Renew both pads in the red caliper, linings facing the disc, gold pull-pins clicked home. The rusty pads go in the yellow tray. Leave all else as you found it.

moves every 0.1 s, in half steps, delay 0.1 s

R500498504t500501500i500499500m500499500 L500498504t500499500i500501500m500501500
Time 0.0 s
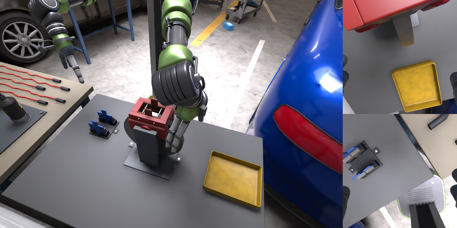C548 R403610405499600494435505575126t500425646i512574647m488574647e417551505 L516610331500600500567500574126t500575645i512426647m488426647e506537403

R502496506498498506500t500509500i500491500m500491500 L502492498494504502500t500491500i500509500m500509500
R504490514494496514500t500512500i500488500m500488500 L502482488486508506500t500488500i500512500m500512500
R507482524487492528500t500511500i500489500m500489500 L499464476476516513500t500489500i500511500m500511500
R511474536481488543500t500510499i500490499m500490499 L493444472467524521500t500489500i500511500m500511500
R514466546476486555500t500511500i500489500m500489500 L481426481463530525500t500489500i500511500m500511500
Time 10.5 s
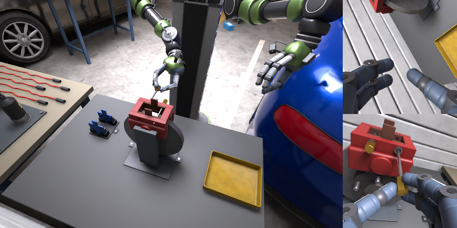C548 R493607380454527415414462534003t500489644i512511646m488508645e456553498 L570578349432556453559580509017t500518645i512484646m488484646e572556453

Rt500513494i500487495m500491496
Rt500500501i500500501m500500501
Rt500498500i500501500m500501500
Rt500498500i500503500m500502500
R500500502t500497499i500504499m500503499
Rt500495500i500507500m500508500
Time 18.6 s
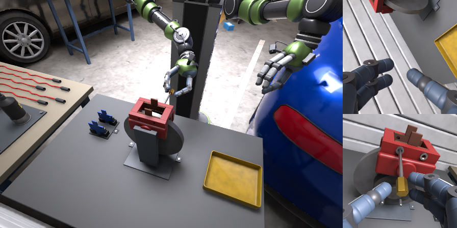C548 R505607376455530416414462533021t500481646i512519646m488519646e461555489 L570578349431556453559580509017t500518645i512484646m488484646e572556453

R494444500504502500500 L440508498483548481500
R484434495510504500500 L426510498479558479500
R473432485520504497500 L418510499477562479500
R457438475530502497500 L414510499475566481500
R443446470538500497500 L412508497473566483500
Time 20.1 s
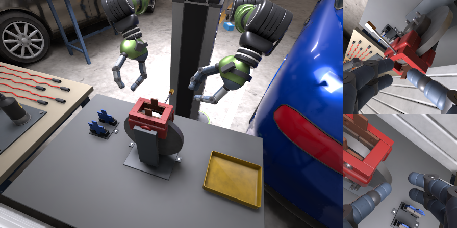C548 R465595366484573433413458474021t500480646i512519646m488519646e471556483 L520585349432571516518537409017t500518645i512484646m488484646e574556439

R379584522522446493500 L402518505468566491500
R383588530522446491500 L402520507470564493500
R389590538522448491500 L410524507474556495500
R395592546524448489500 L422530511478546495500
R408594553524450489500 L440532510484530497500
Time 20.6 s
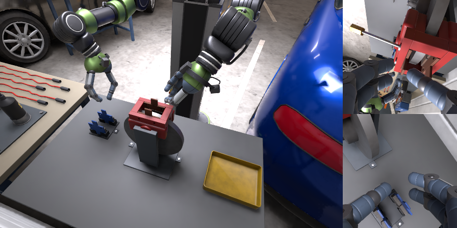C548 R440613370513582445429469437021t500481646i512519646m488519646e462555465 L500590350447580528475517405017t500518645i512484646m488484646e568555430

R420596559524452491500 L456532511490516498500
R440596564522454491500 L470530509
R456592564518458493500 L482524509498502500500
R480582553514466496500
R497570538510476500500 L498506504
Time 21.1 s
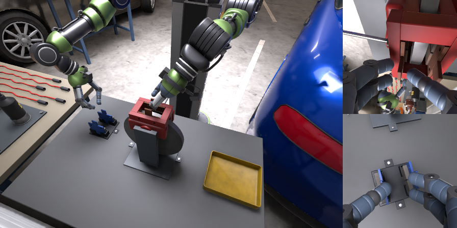C548 R425633382535587466453485413021t500481646i512519646m488519646e446548448 L490596352453583529462510408017t500518645i512484646m488484646e565554428

R517556517
R528542503504494502500
R530530497 L502498502
R524520495
R516510497
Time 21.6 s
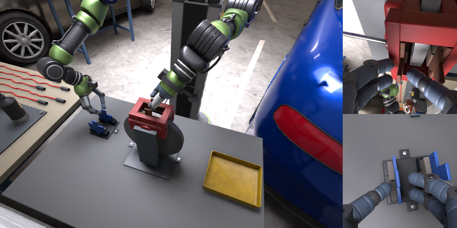C548 R427645386539588474463489408021t500481646i512519646m488519646e440542440 L490597352453583529462510408017t500518645i512484646m488484646e565554428

hold
hold
hold
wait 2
R504498502
L504498500
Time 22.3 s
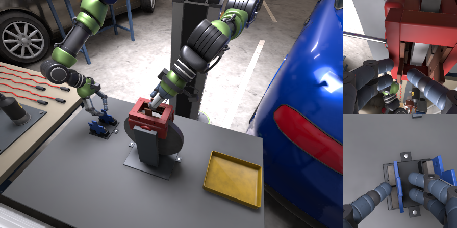C548 R428646385539588474463489408021t500481646i512519646m488519646e440542439 L490597352452583529462510408017t500518645i512484646m488484646e565554428

hold
hold
hold
R504494502t500505500i500496500m500496500 L500498496t500497500i500504500m500504500
R506492502i500495500 L500498490t500496500i500505500m500505500
Rt500505500m500496500 L500498490t500496500
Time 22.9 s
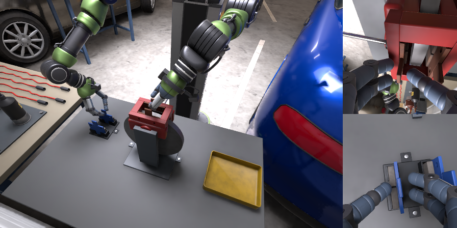C548 R429646385539588474463489408020t500481646i512519646m488518646e441542439 L490597352453583529462510408016t500517645i512484646m488484646e565554427

Rt500505500i500495500m500495500 Lt500496500i500505500m500505500
Rt500505500i500495500 Lt500496501i500500499m500500499
Rt500505500i500495500m500495500 Lt500496500i500500499m500500499
Rt500505500i500495500m500495500 Lt500495500
Rt500505500i500495500m500495500 Lt500494500
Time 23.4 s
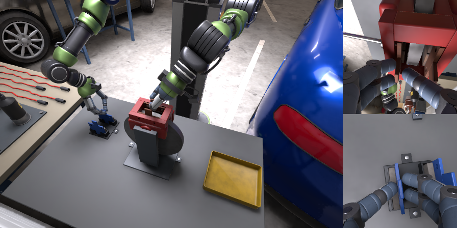C548 R429646385539588474463489408005t500490646i512511647m488511646e441543440 L490597350452583529462510408007t500511646i512487647m488487647e565554426

Rt500502500i500499500m500499500 Lt500494497i500506498m500506498
Rt500512494i500492496m500492496 Lt500486492i500513495m500513495
Rt500522487i500483492m500484492 Lt500478485i500520491m500520491
Rt500528481i500478488m500478488 Lt500477484i500521490m500521490
Rt500526483i500478488 Lt500477485i500521490
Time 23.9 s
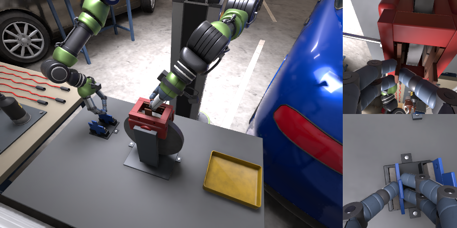C548 R429646385539588474463490408000t500493645i512509647m488509646e441543440 L490597350453583529462510408000t500505644i512489646m488489646e565554426

Ri500477488m500478489 L502496502t500478486
R502486502m500478488 L502488502
R502476502 L502476502
R502460502498496500500 L504454504
R504448502496488500500 L504430504
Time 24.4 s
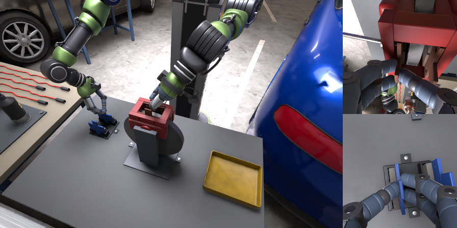C548 R429645385539588474463490408000t500493644i512509646m488509646e442544441 L490597350453583529462511408000t500505643i512489646m488489646e565554426

R510440500490474500500 L504408506
R514440498486458502500 L506390504
R520446497480442503500 L510388502500496502500
R524452497478430505500 L520396497502490500500
R528456499480422505500 L540420493504476500500
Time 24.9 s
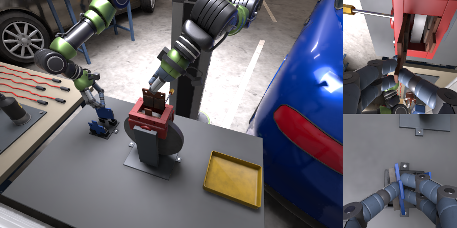C548 R431634384543587476482483403000t500493644i512509646m488509646e448548447 L490580351452583528462510408000t500505643i512489646m488489646e564554425

R532458497482420507500 L562448488506460500500
R532458497484418507500 L583474481508444500500
R534454493486418508500 L597494475508432500500
R532446489490418508500 L601512469508426498500
R531440483492416510500 L601526465506424498500
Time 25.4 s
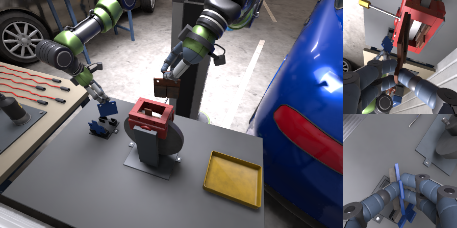C548 R437625384549587492537471412000t500493644i512509646m488509646e454549448 L502569347445582516491513401000t500505643i512489646m488489646e567555428

R531432475494416512500 L597540461506424500500
R531426469494416512500 L593552459506422500500t500479487i500521489m500521489
R533416463496418514500 L591566459504422500500
R537408459498418514500 L589576459504422500500
R540400455500418514500 L587586459504424500500
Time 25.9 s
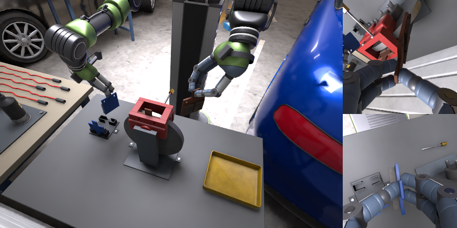C548 R443612379539591515582472450000t500493644i512509646m488509646e460549445 L522578338444582489543518412000t500505643i512489646m488489645e572556437

R546396454502418514500 L585592459504424500500
R554392454504418514500 L585600461502422500500
R561390456506418514500 L585604463502422500500
R571392456508418514500 L585608465500422502500
R579396457511418516500 L585610467500422502500
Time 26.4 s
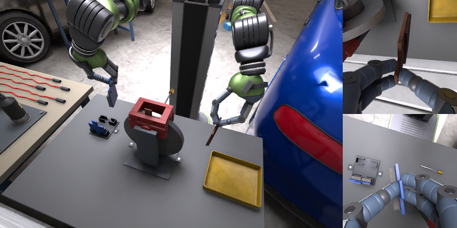C548 R452591370515593533598482505000t500493644i512509646m488509646e467547438 L540597329456582464583521448000t500505643i512489646m488489645e574556441

R591408459513420516500 L585612469500422500500
R599422459515420516500 L585610469498422500500
R607444458515420516500t500525485i500476487m500478488 L583606473498424500500
R611464456515420516500 L577598477496428500500
R613484456513422516500 L565582484496440498500
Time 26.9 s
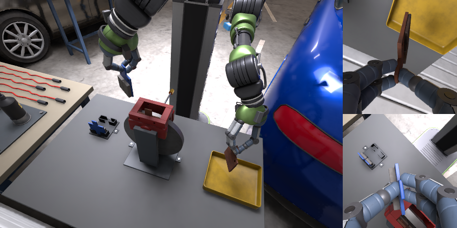C548 R470573360482589541581490558000t500493644i512509646m488509646e479542430 L558621321481582446597522499000t500505643i512489646m488489645e572556434

R609500456513424516500 L552560490496454498500
R593516461508436512500 L532534497498472498500
R569528470506450510500
R541532483502470504500 Lt500480488i500522489
R520530493500484502500
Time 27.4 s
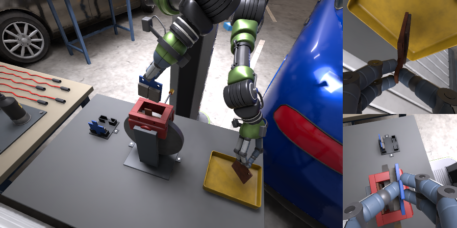C548 R490573351454583532544490589000t500493645i512509646m488509646e491539428 L569634318499581441593522529000t500505643i512489646m488489645e571554426

R506520500
hold
hold
hold
hold
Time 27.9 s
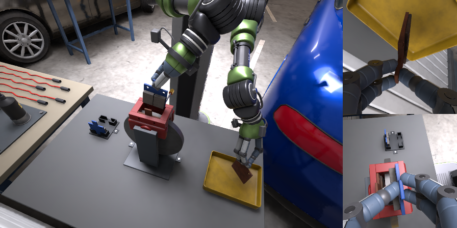C548 R493578350451582529538490592000t500493645i512509646m488509646e492539429 L568634318499581441593522529000t500505643i512490645m488490645e570554425

hold
hold
R496498504
R494498504
hold
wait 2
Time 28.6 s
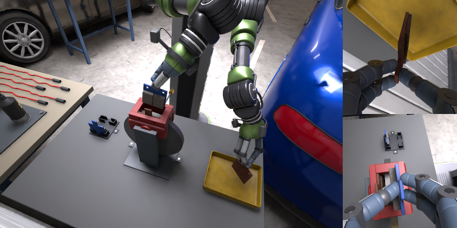C548 R492578350451582529538490592000t500493645i512509646m488509646e492539429 L569634318499581441593522529000t500505643i512490645m488490645e570554425

R498500502502502500500 L500504502
R496504502 L500512502
R496508502 L500522500
R496514502502500500500 L502530500
R500514502 L502536500
R502514502t500524486m500477488 L502538502
